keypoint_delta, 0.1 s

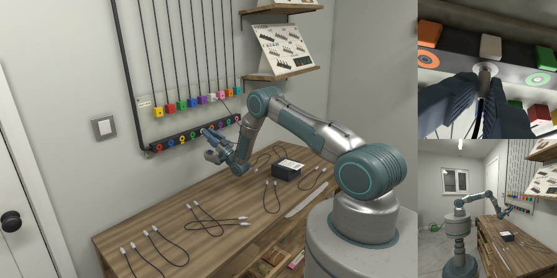R -55 412 1213, -62 -57 54, -65 0 -76, 12. Base. Camera 716, -3 35 94, 100 9 0

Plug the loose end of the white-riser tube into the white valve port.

R501501500508501510488500487 B500500500
